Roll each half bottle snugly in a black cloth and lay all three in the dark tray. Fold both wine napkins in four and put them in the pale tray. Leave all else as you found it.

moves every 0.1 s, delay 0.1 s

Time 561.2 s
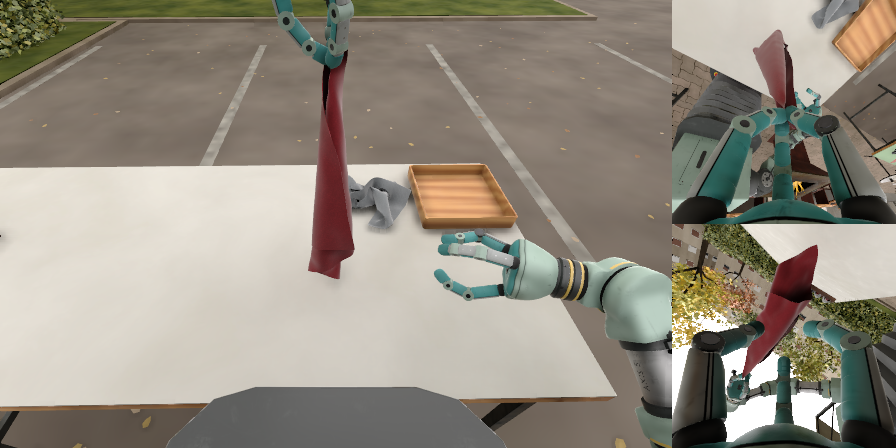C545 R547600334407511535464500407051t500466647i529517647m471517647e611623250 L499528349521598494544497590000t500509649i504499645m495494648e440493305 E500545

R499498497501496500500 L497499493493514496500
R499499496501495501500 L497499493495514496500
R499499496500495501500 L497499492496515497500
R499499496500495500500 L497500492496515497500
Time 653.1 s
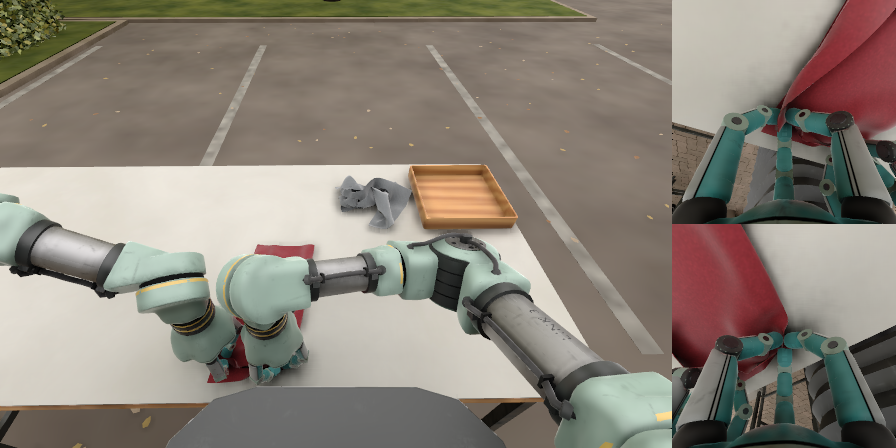C545 R477641307499600500541500409004t500490643i507505643m490507643e546590318 L451641309500600500559500581001t500510642i507497642m492496642e389550306 E500545

R500502503m512492494 L502501502
R500502502t500506497i491494494m512492493 L503502502t500495498
R500501502t500507497 L502501502i489506494m511506494
Ri490494494m512492493 Lt500495498
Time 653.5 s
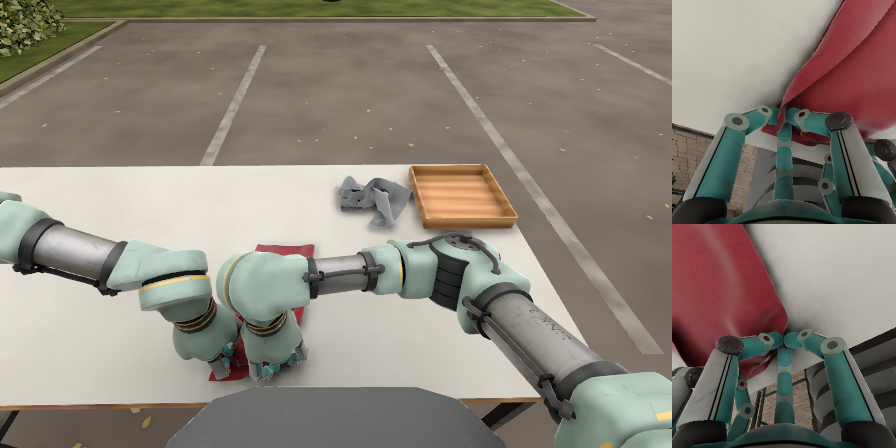C545 R476641308499600500541500409004t500490643i507505643m491507644e545590319 L451641310500600500559500581001t500510642i507497643m492496643e389550307 E500545

hold
Lt500494498
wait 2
Li488506493m512506493
Lt500494497
Li488507493
L501501500
L501499500
R501500499500500501500 L501497500
R501499499 L501496500501499500500
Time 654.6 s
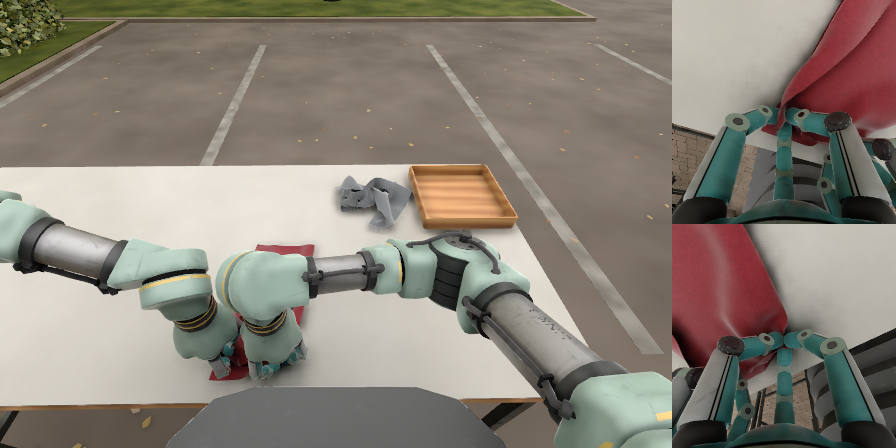C545 R476640308499600500541500409003t500491643i507505643m491507644e546590318 L451640310500600500559500581001t500510643i507497643m492496643e389549307 E500545

R501498499500500502500m512492493 L501495499t500493497
R501497499 L500495499m512506493
R502497499500501502500t500507497i490494494m512492493 L500495498t500494497i489506493m511505493
R502497499500501503500 Lt500503500i499500498m502500498
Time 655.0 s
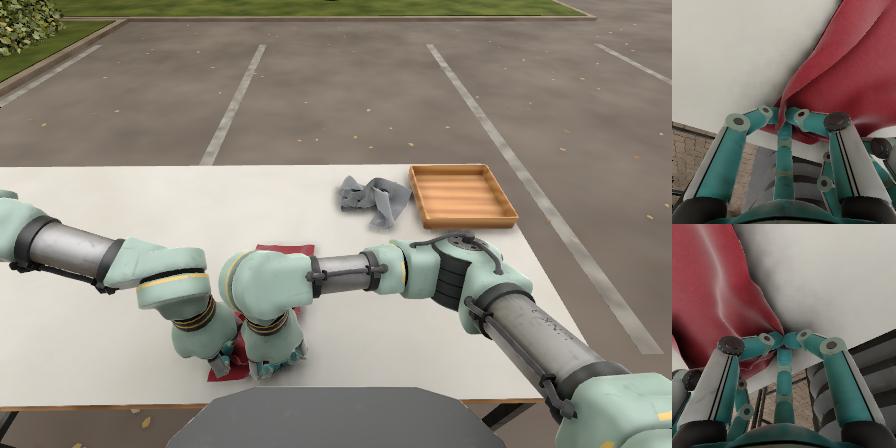C545 R476640308497600500541501409002t500491643i507504643m491506644e547590318 L451639310500600501558499581001t500510644i507497644m492496644e389549306 E500545

R502497499500500504500i490494494 L500497499t500514502i513492502m489493502
R501497499500500504500t500508496m513492492 Lt500519503i519488503m482489503
R501496499500500504500 L499498500t500516503i519488504m482489504
R502496499500500505500 L498498499i511493502m489493502
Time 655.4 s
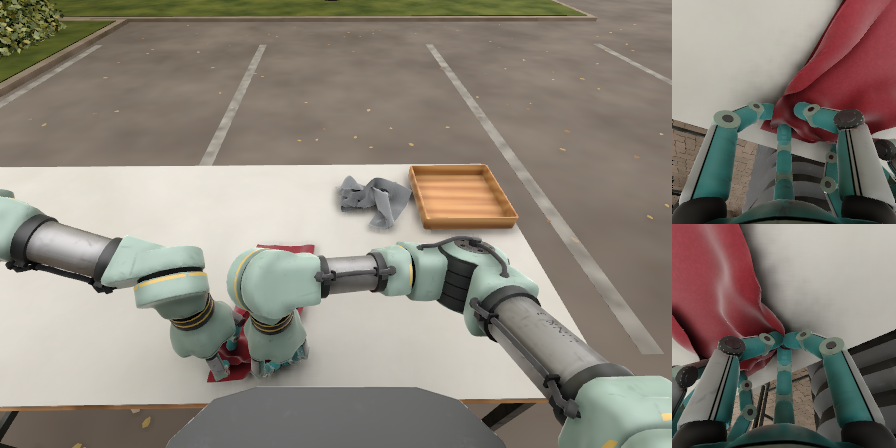C545 R476639308492600500540503409002t500491644i507504643m492505644e549592317 L451639310500600501558499581036t500527646i522487646m478488646e388548305 E500545

R502496499501500505500i489494494 L498498499m496497500
R502497499500500504500 L498498499t500501500
R502497499500500503500 L498498500
R502497499 L497499500
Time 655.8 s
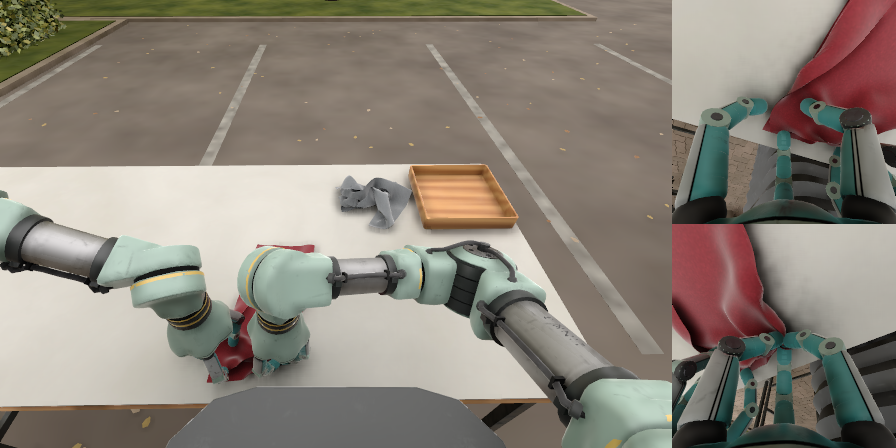C545 R477638308487599500540505409002t500490644i506504643m492505644e552594317 L449638310500600501558499581044t500530647i526485647m474485646e387548305 E500545

hold
Ri489494493 L499499499
hold
hold
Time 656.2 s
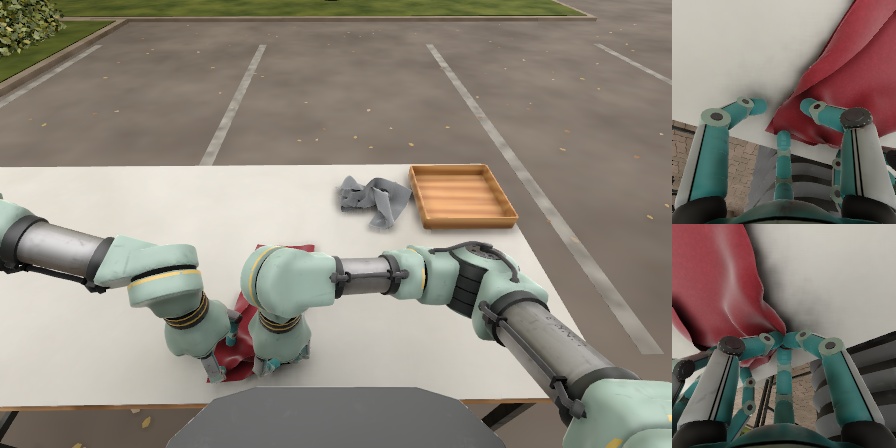C545 R477638308487599500540505409002t500490644i506504643m492505644e553593317 L449638310500600501558499581044t500530647i526485647m474485646e386548304 E500545

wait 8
L501500499
L501501499
L502502499
L502502499499501500500
hold
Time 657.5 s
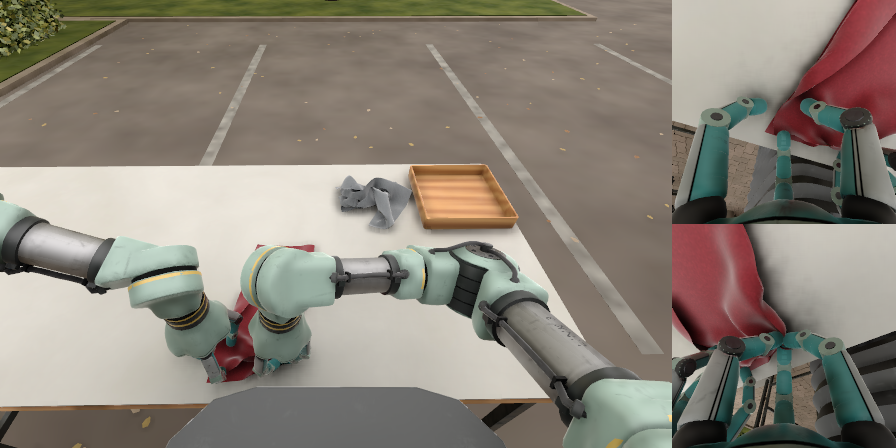C545 R477638308487599500540505409002t500490644i506504643m492505644e553593317 L449639310500600501558500581044t500530647i526485647m474485646e387549304 E500545

L501500499
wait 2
Lm499500501
hold
L501500499
L501501499
hold
L501502499
hold
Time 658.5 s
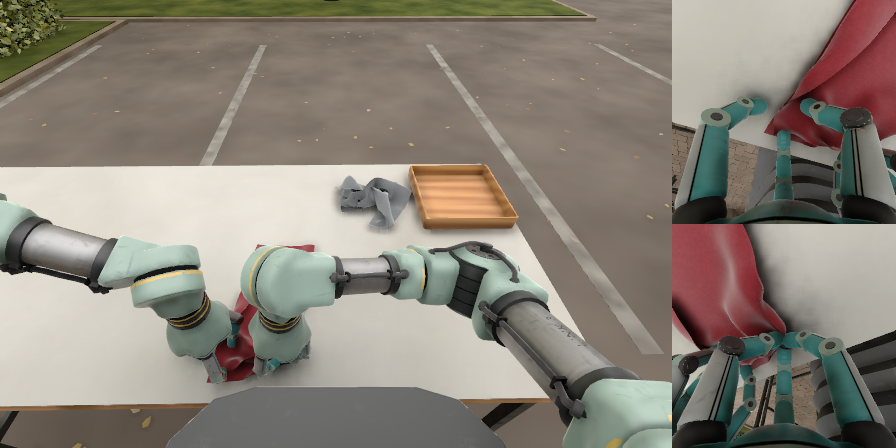C545 R477638308487599500540505409002t500490644i506504643m492505644e553594317 L449640310500600500559500581044t500530646i526485647m475485646e387549304 E500545

Li499501499m500501500
Lt500496499i494504498m505503499
L501501500t500492498i490506497m509506497
L501501500t500488496i485509494m515509494
L502501501t500487495i485509493m515509493
L502501500t500490497i488507495m512507495
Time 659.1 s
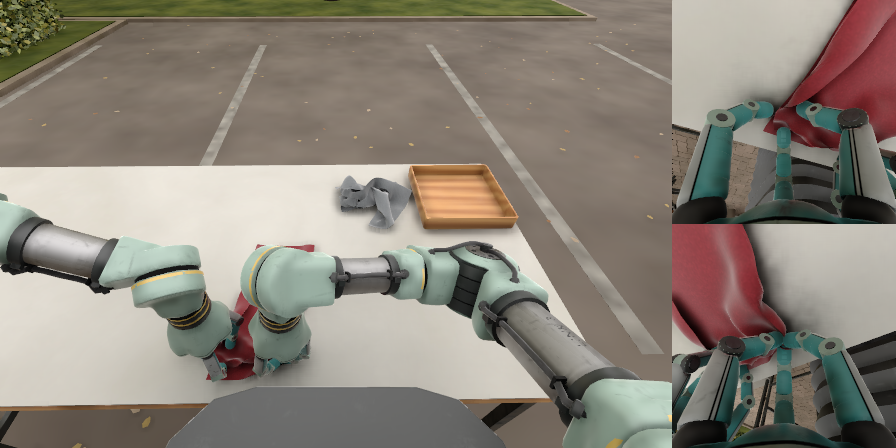C545 R477638308487599500540505409002t500490644i506504643m492505644e553594317 L449640310500600500559500581020t500521644i515492643m485491642e387549305 E500545

L502500500t500494499i494503498m506504498
L502500500t500498501i499501501m502501501
L502501501t500500501i501499502m500499502
L502502501t500501502i502499503m498499503
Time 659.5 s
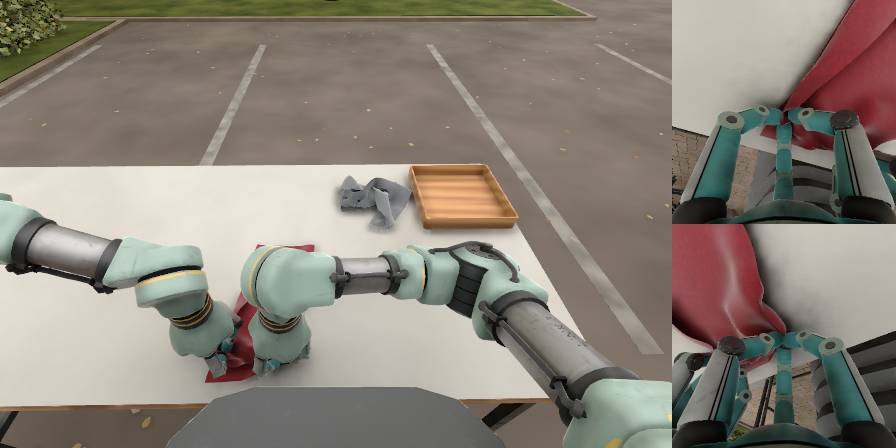C545 R477638308487599500540505409002t500490644i506504643m492505644e553593317 L450641311500600500559500581006t500513642i509495641m492495641e388549305 E500545

Lt500503502i502498502
L501502500t500504503i502499502m497499502
L501502501t500503502i501500501m498500501
L502502501t500502502i500500501m499500501
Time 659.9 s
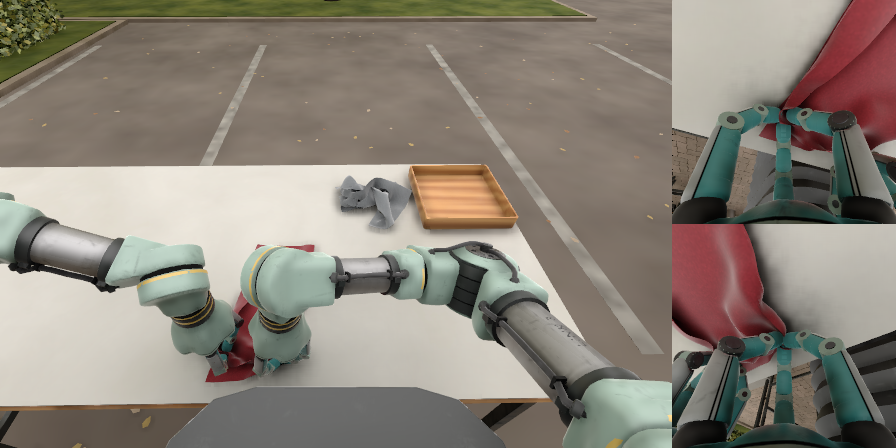C545 R477638308487599500540505409002t500490644i506504643m492505644e553594317 L450641312500600500559500581006t500512642i510494643m491494642e388550306 E500545

L502502501t500501502i498501500m501501500
L502502501t500496500i492505497m507504497
L502502501t500495498i490506494m509506495
L502502501t500495498i490507494m509506495
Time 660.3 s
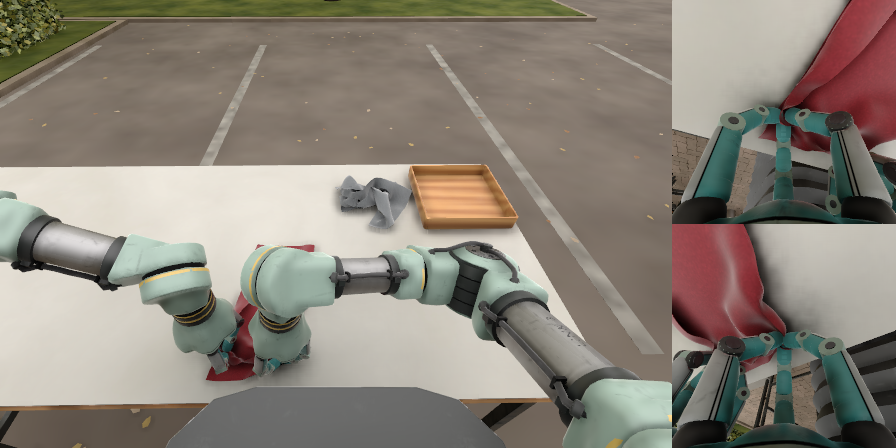C545 R477638308487599500540505409002t500490644i506504643m492505644e553594317 L450641312500600500559500581003t500510642i508494643m493495642e388549306 E500545

Lt500494498i490507494m509506495
L501502501
L502502501
L502502502i489507494
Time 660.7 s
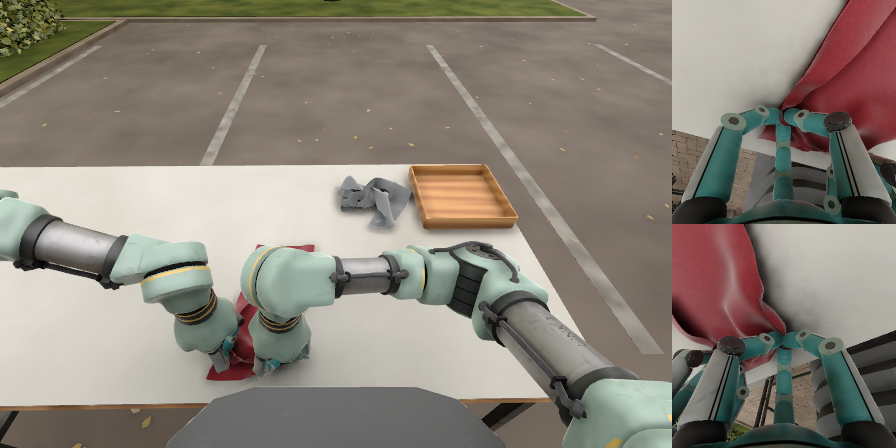C545 R477638308487599500540505409002t500490644i506504643m492505644e553594317 L451641313500600500559500581003t500509642i508494643m493495642e389549306 E500545

Li489508494m510507495
L501502501
L501502501m510507494
L502502501t500494497
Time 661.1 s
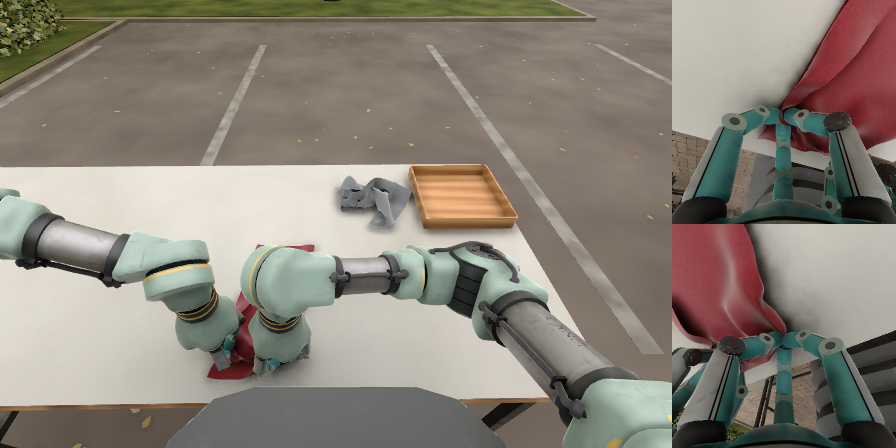C545 R477638308487599500540505409002t500490644i506504643m492505644e553594317 L451640313500600500559500581002t500509643i508494643m493495643e389549307 E500545

L502502501t500493497
L502502501
hold
L501502501i488508493
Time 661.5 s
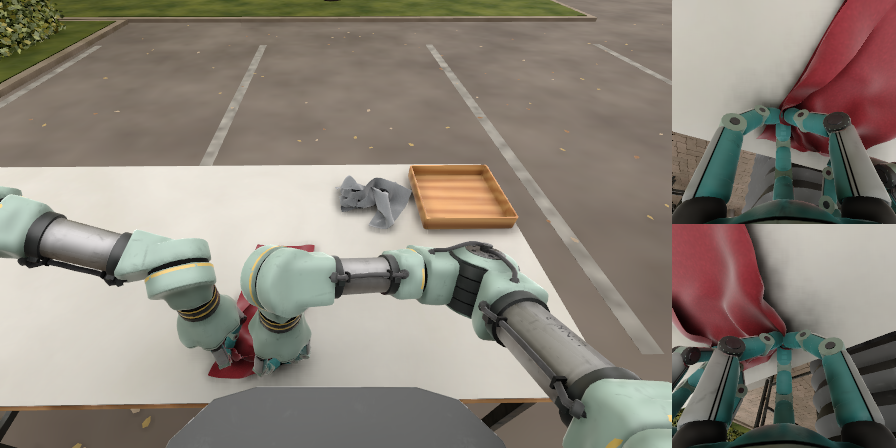C545 R477638308487599500540505409002t500490644i506504643m492505644e553594317 L451640314500600500559500581002t500509643i508494643m493495643e389549307 E500545

hold
L501502500m511507494
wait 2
R501497500 L501500499m511507493
R501496500 L500498499
R501493500 L500494499
R502492499 L500490499
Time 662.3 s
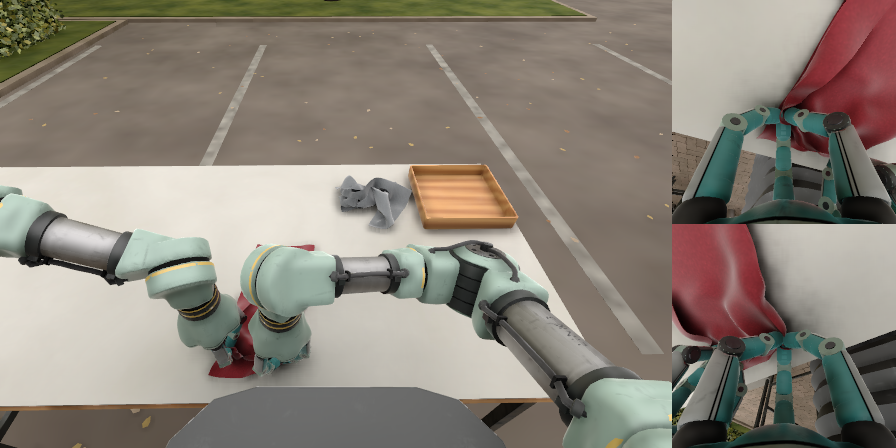C545 R477637308487599500540505409002t500490644i506504643m492505644e553593317 L451640314500600500559500581002t500510643i508494644m493495643e389549306 E500545

R502490499 L500486499t500492496
R502489499 L499484499
R502488500500500501500 L499485499
R501490500 L499487499
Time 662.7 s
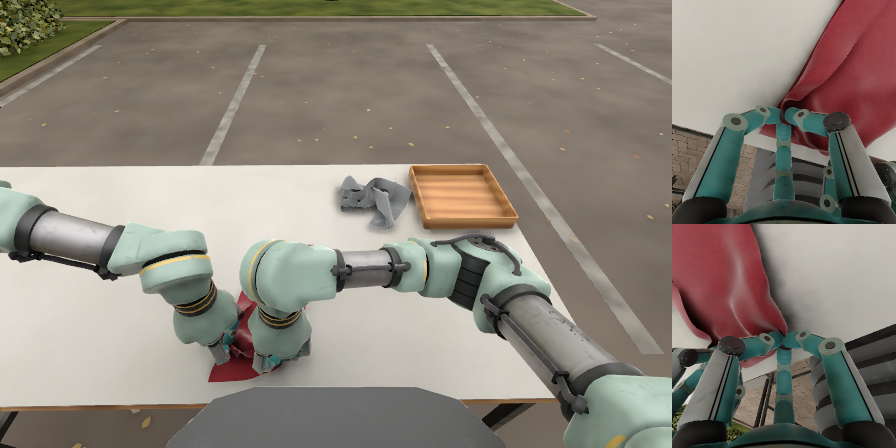C545 R477634308487599500540505409002t500490644i506504643m492505644e553589319 L451636314500600500559500581002t500510644i508494644m493495643e388546305 E500545

R501492500 L500490499
R501494499 L500492499
L501495499500499501500
R501497499 L501497499
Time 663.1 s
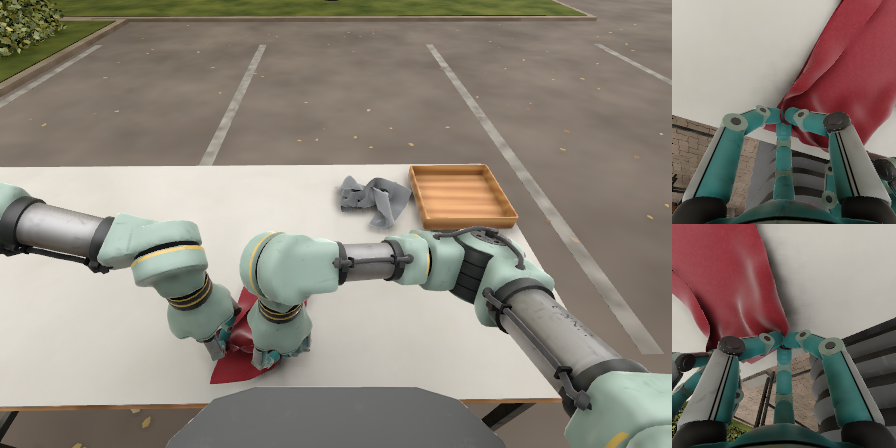C545 R477632308486599500540505409002t500490644i506504643m492505644e553588319 L450633314500600500559500581002t500510644i508494644m493495643e387544304 E500545

hold
hold
R501499499
hold
R501500499501500501500 L502499498
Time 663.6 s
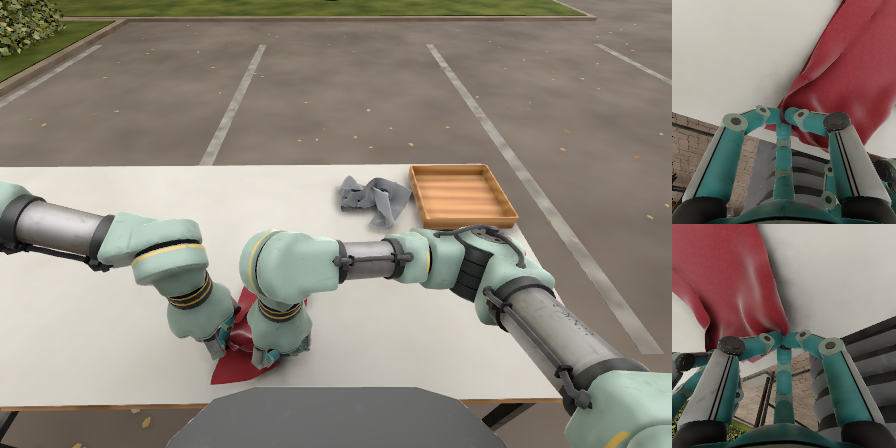C545 R477631308486599500540505409002t500490644i506504643m492505644e553588319 L450632314500600500558500581002t500510644i508494644m493495643e388544305 E500545

R502501499501500503500 L503500497
R502501499500500505500e509517493 L505501497
R503502499500500507500 L507502496
R503504498500499508500 L508503495501501500500
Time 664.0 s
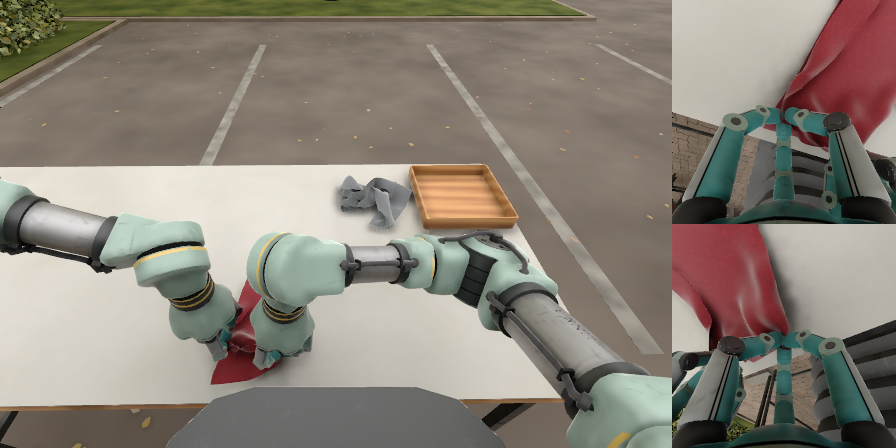C545 R477632309481598500540508409002t500490644i506504643m492505644e556592317 L452633313499600500558500581002t500510644i508494644m493495643e389544306 E500545

R503505498500499510500 L509504494
R502505498500500511500 L510505494
R503505499500500511500 L510505494500500499500
R503505499500500511500 L510505494
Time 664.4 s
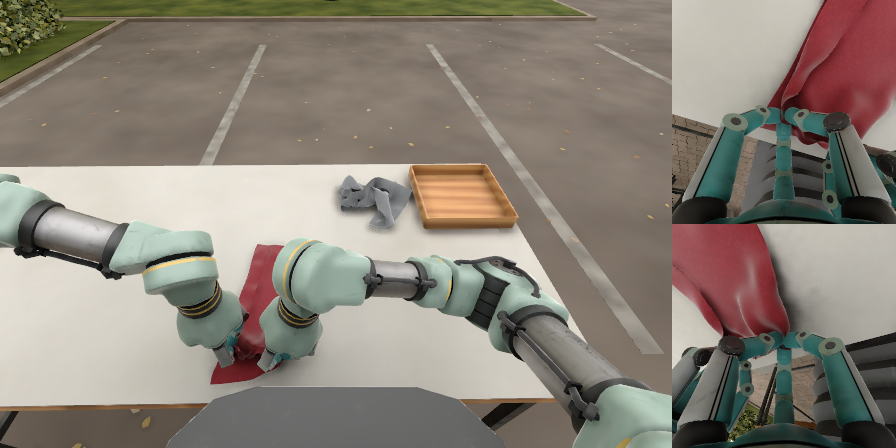C545 R478634308468595500539513409002t500490644i506504643m492505644e562601312 L455635311500600500559500581002t500510644i508494644m493495643e391547308 E500545

R504505499500500511500 L510505494
R503504498500500510500 L509504495
R503503499500500509500 L508503496
R502502499501500507500 L506502496
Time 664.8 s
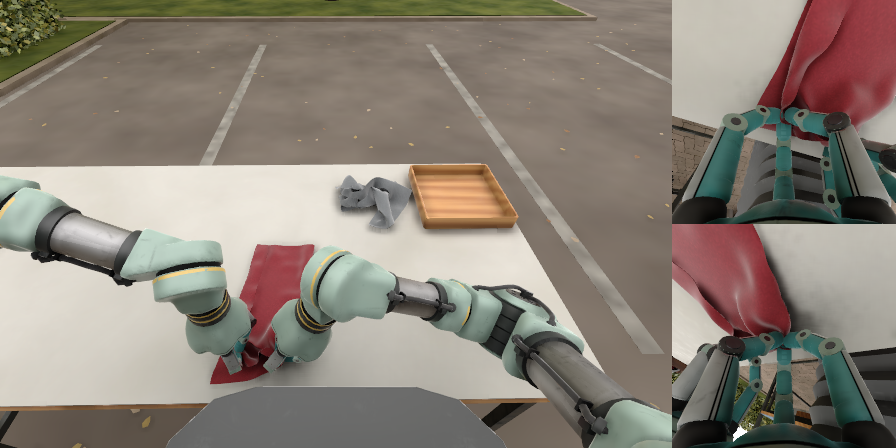C545 R478636308457590499537517409002t500490644i506504643m492505644e568610305 L458637310500600500559499581002t500510644i508494644m493495643e394549310 E500545

R502502499501500505500 L505501496
hold
hold
hold
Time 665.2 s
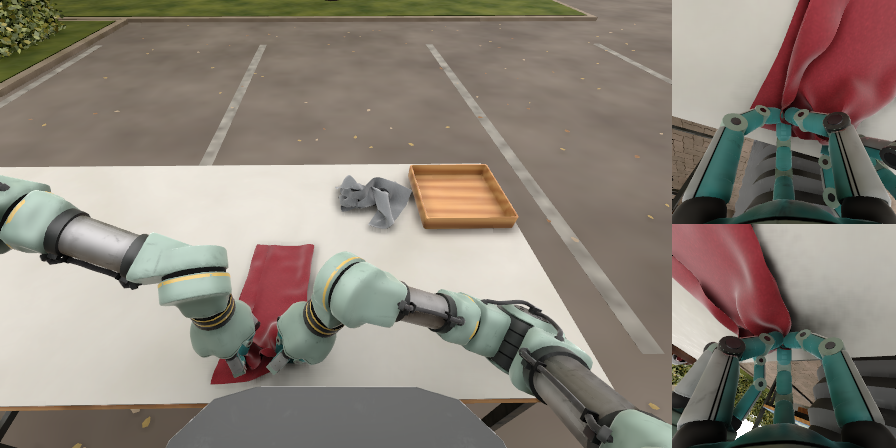C545 R478637308453588500537520409002t500490644i506504643m492505644e570612302 L459637309501600500559499581002t500510644i508494644m493495643e395550311 E500545

hold
Lt500494497i490507494m509506494
Lt500505500i502500499m498499499
Lt500519503i516492503m484491503
Lt500524503i522488503m478487503
Li520489503m480488503
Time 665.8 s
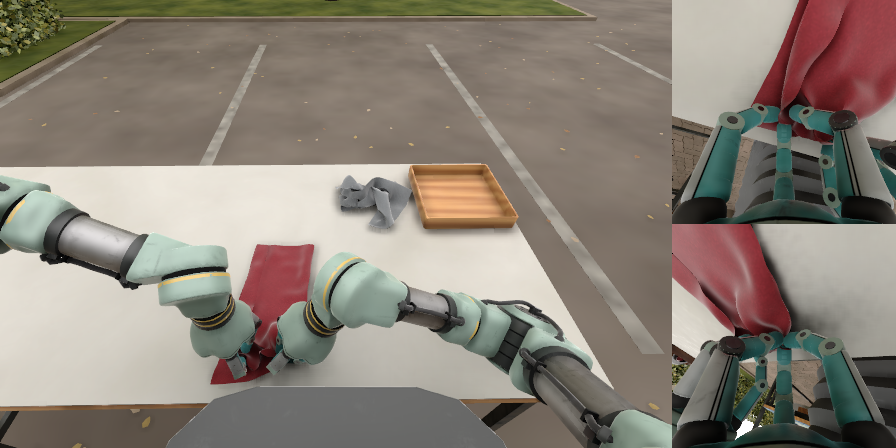C545 R478637308453588500537520409002t500490644i506504643m492505644e570612302 L459637309501600500559499581030t500525646i519489646m481489645e395550311 E500545

hold
hold
Li501499500
hold
hold
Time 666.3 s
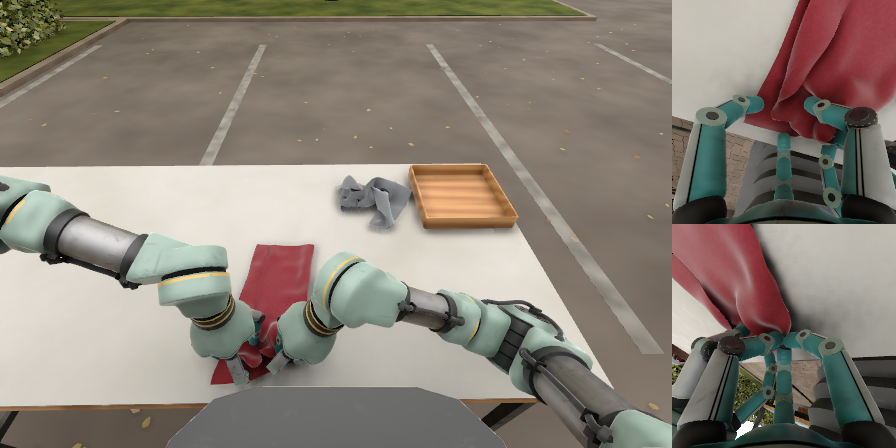C545 R478637308453588500537520409002t500490644i506504643m492505644e570612302 L459637309501600500559499581053t500535647i530483647m470482646e395550311 E500545

L500497500500499500500
L500494500500497500500
L499489500500495501500
L499487500500493501500
L498488500500490501500
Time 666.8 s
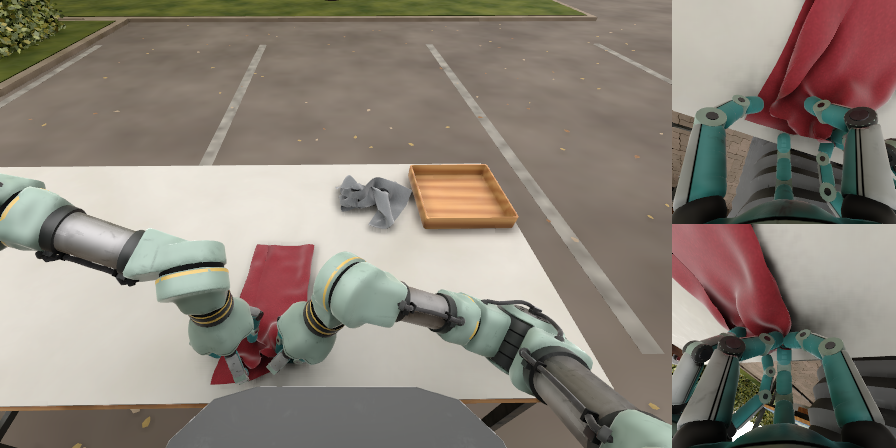C545 R478637308453588500537520409002t500490644i506504643m492505644e570612302 L458635309500600500554500584053t500535647i530483647m470482646e394548310 E500545

L498490500500486500500e497495497
L498493500500483500500
L498494500500482500500
L498496499500481500500
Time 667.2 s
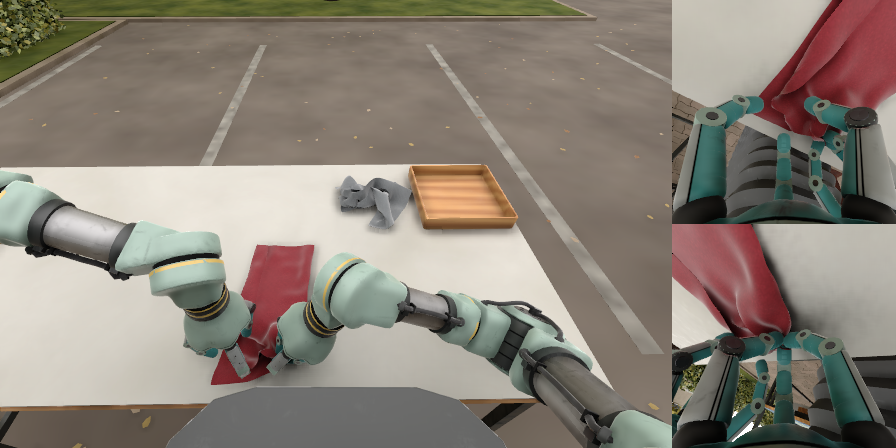C545 R478637308453588500537520409002t500490644i506504643m492505644e570613302 L457632310500600500537500593053t500535647i530483647m470482646e392547309 E500545

L498496499500480500500
L499497499500480500500
L499497499500481500500
L499497499500481500500
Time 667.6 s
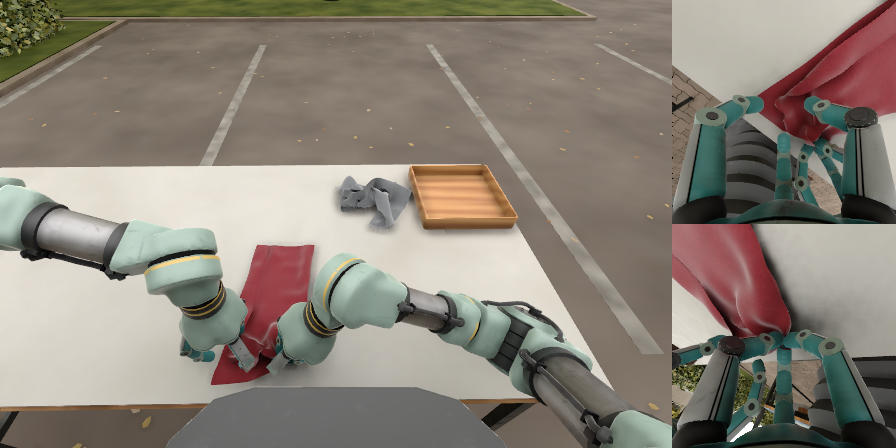C545 R478637308453588500537520409002t500490644i506504643m492505644e570613302 L456632310500600500513500599053t500535647i530483647m470482646e390549308 E500545

L499497499500481501500
L499497498500480501500
L499498499500480500500
L499498499500480500500
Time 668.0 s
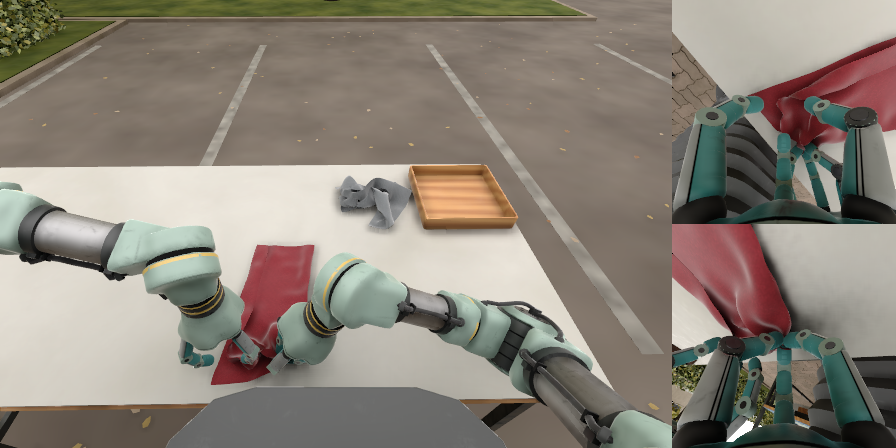C545 R478637308453588500537520409002t500490644i506504643m492505644e570613302 L456631310500600500488500599053t500535647i530483647m470482646e389551307 E500545

L500498499501481500500
L500498499501483500500
L500498499500486500500
L501499499500489500500e499501500
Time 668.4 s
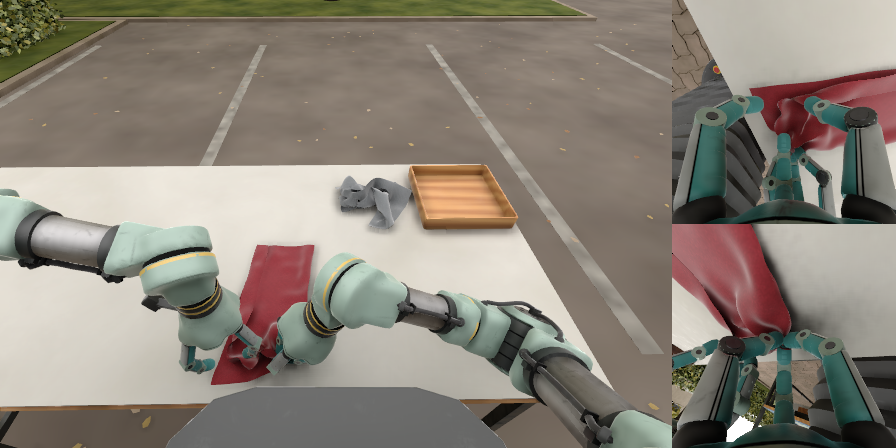C545 R478637308453588500537520409002t500490644i506504643m492505644e570613302 L455631310500600500466500594053t500535647i530483647m470482646e388553305 E500545

L501499499500492500500
hold
L501498499
hold
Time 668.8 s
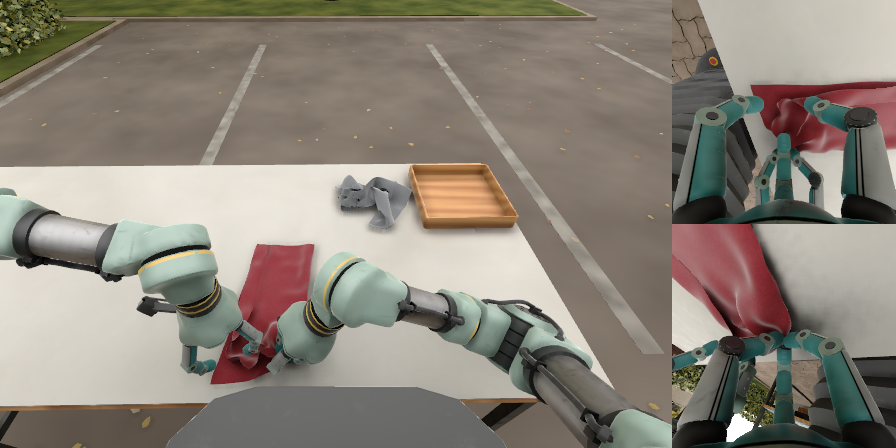C545 R478637308453588500537520409002t500490644i506504643m492505644e570612303 L455630310500600500460500591053t500535647i530483647m470482646e388553306 E500545

hold
L500500498t500499500m501501500
L499502498
L498504498
L497506498500499501500
L497508498
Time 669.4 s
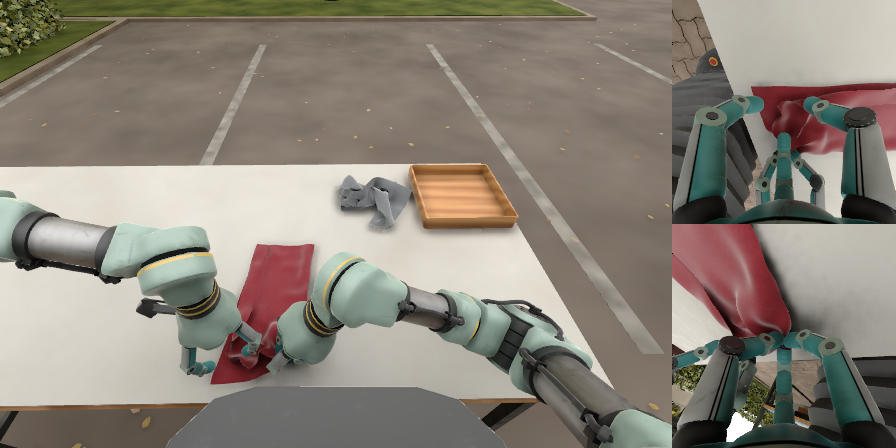C545 R478637308453588500537520409002t500490644i506504643m492505644e570612303 L454631310500600500460500592052t500534647i530483647m471483646e387554305 E500545

L498510498
L499512498
L500512498
L502510499
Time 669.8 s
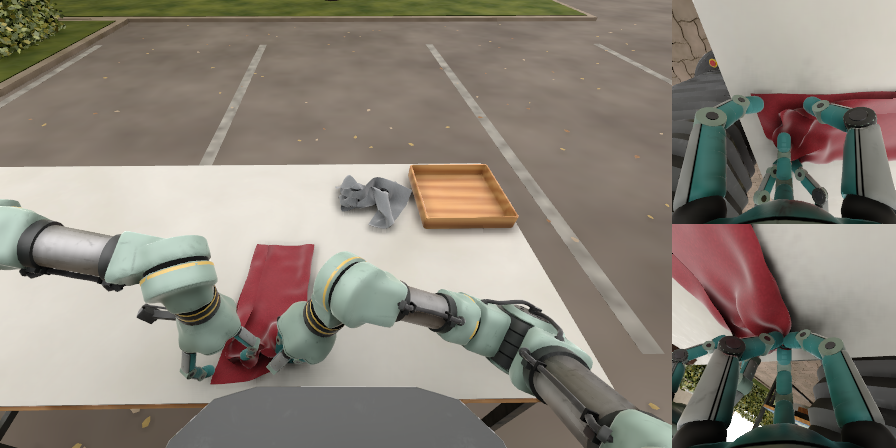C545 R478637308453588500537520409002t500490644i506504643m492505644e570612303 L453636309499600500459500591052t500534647i530483647m471483646e387557305 E500545

L504507499
L505504499
L505502499
hold
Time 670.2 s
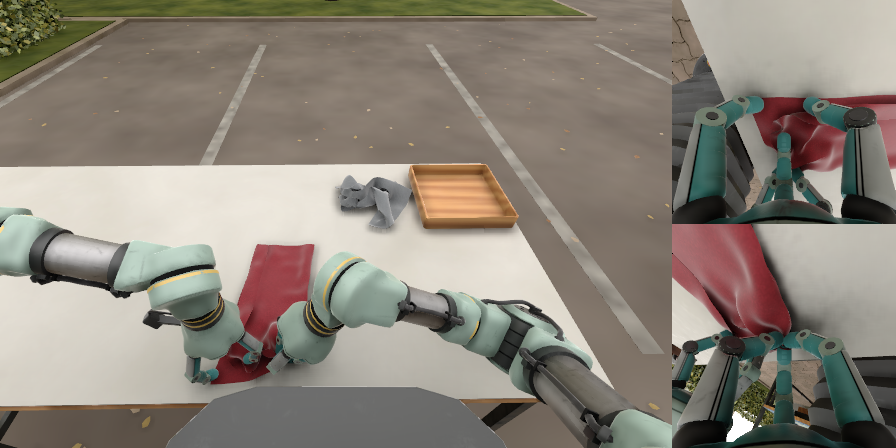C545 R478637308453588500537520409002t500490644i506504643m492505644e570612303 L454639309499600500459500591052t500534647i530483647m471483646e389559306 E500545

L502500499
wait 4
L501500499
L501501499
L501502499m499499501
L500503499
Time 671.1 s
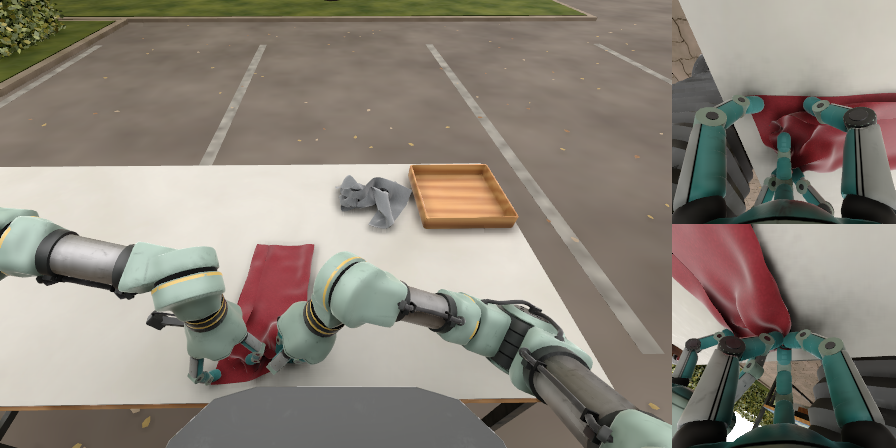C545 R478637308453588500537520409002t500490644i506504643m492505644e570612303 L455639309500600500459500591051t500534647i530483647m471484646e389559306 E500545

L500502499500500500500i499500500
Lt500497499i496502499m502501500
Lt500492498i489506497m509505498
Lt500486496i483510494m516509494
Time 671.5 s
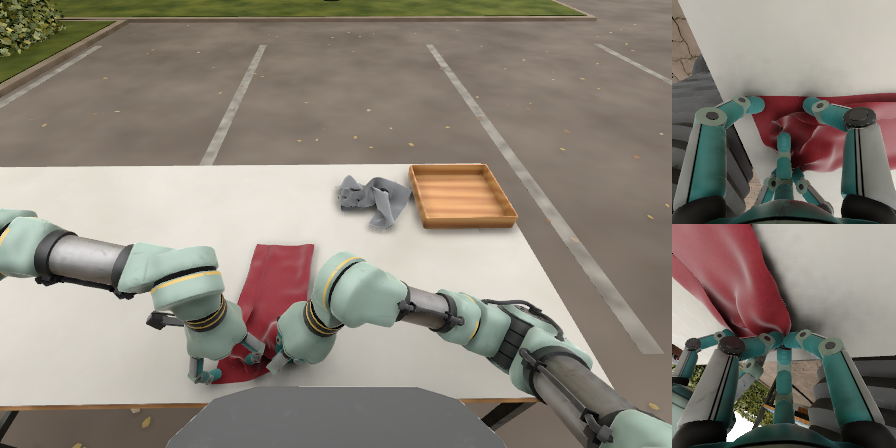C545 R478637308453588500537520409002t500490644i506504643m492505644e570612303 L455639309500600500459500591046t500531646i527485646m473484646e388559306 E500545

Lt500487496i484509494m517510494
Lt500489497i488507496m513507495
L501500499t500496500i497502500m504502500
L501500499t500500502i501499503m499499503
